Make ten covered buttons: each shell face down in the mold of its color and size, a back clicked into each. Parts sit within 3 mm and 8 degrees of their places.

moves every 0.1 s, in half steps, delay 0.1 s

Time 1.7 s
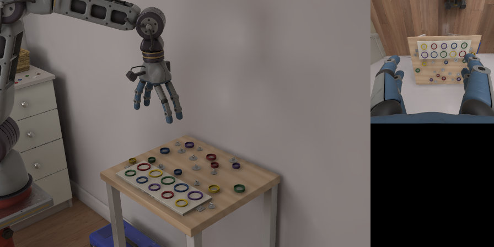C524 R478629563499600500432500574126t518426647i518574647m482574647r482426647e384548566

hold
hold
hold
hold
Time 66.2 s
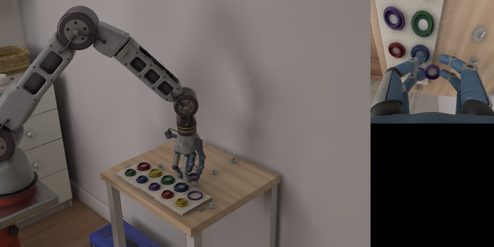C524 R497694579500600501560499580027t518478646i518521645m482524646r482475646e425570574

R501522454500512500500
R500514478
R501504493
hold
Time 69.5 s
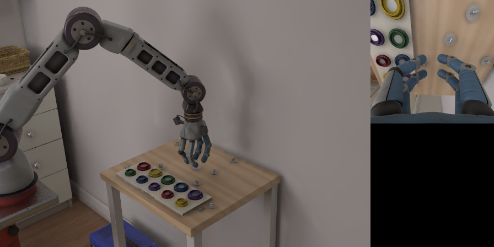C524 R502690599500600500568500573020t518482646i518518646m482518646r482481646e427572585

R516502597502504499500t500503499i500494499m500494499r500506499
R516506597502504499500t500501500i500499500m500498500r500502500
R516510597t500503499i500497499m500497499r500503499
R515514596500502500500t500504499i500496499m500496499r500503499
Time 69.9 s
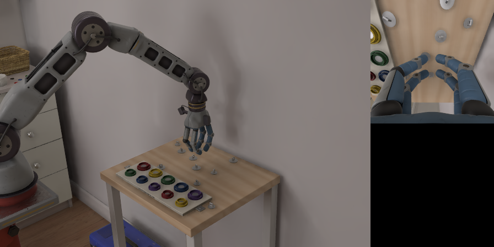C524 R506690621500600500570500572013t518485646i518514646m482514646r482485646e429578595

R512518590500504500500t500500501i500501501m500501501r500499501
R512524581t500498501
R510532560502502499500i500503501
R507532539502502499500
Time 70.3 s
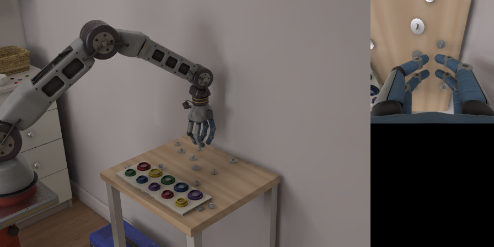C524 R509694640500600499571501570012t518486647i518514646m482514646r482485646e433587606

R503520519
hold
hold
hold
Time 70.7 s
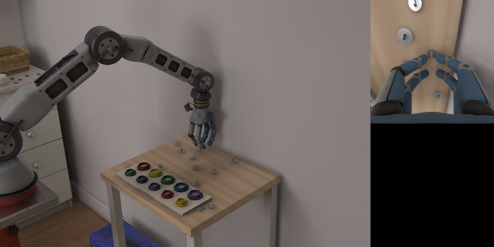C524 R510699646500600500572500570015t518484647i518515647m482515647r482485647e435591610

hold
hold
R500518500t500504500i500497500m500496500r500504500
R500534500t500505500i500495500m500495500r500505500
R499528498t500505500m500495500r500505500
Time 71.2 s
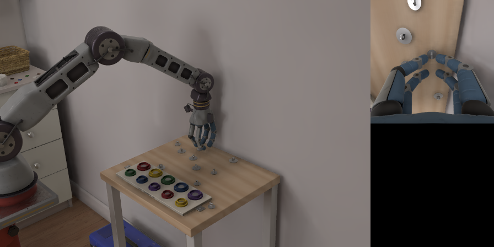C524 R510701646500600500572500570012t518486647i518514647m482514647r482486647e435592610

Rt500505500i500495500m500494500r500505500
Rt500505500i500495500m500494500r500505500
Rt500505500i500495500m500494500r500505500
Rt500505498i500493497m500493497r500507497
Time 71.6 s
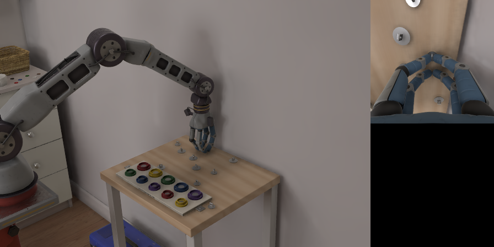C524 R510703645500600500572500570002t518492647i518509647m482507647r482492647e436593610

Rt500515492i500478488m500479488r500521488
Rt500524484i500465476m500467476r500533477
R500498500t500527482i500462472m500464472r500536473
R495484494i500462473m500464473r500536474
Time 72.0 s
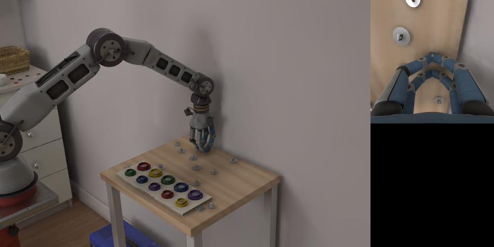C524 R510703645500600500572500570000t518494646i518508646m482504645r482495645e436593610

R487468484
R473460469
R458464454
R449468440
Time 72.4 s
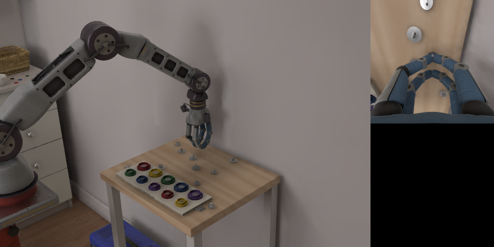C524 R505697641500600500572500570000t518495646i518508646m482504645r482495645e432587607

R441476433
R437482429
R436486427
R436490427
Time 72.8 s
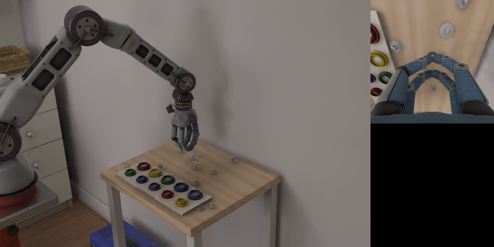C524 R492692626501600500572499570000t518495646i518508646m482504645r482495645e423573599

R437492429
R437496429
R436500427
R436502427
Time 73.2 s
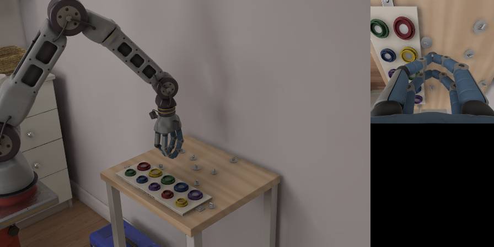C524 R478691610501600500572499570000t518495646i518508646m482504645r482495645e414563590

R439504428
R440510432
R443516437
R458520452
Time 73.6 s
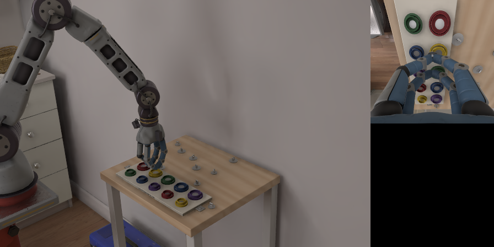C524 R465692595500600501572499570000t518495646i518508646m482504645r482495645e406557582

R472522467
R486514485
R495504496
hold
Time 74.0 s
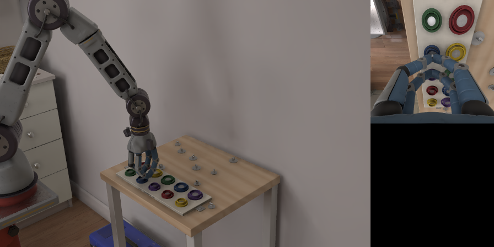C524 R459696589500600500572500570000t518495646i518508646m482504645r482495645e405556579

hold
R500514500
R500526500
R499530498
R502526499
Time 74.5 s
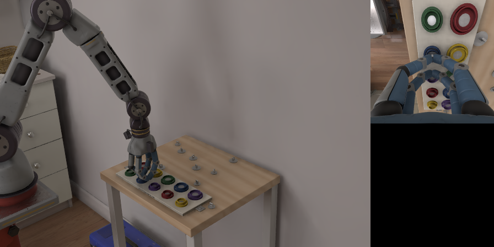C524 R459699589500600500572500570000t518495646i518508646m482504645r482495645e408557580

R500524500
R500528500
hold
R499522498497502499500
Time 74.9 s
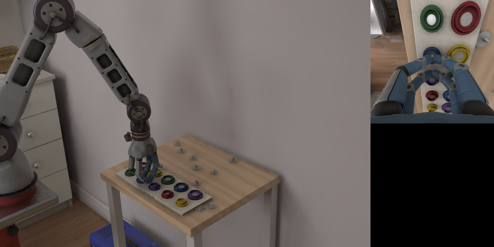C524 R459700589500600501572499570000t518494645i518507645m482504645r482495645e409558580

R499500498
R499478498
R500476500
hold
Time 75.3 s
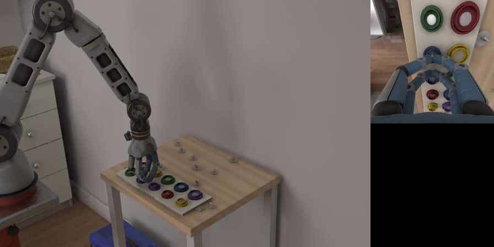C524 R459698588500600501572500569000t518494645i518507645m482504645r482495645e407557579

R500498500
hold
hold
hold
R500508500t500514493i500479489m500480489r500520489
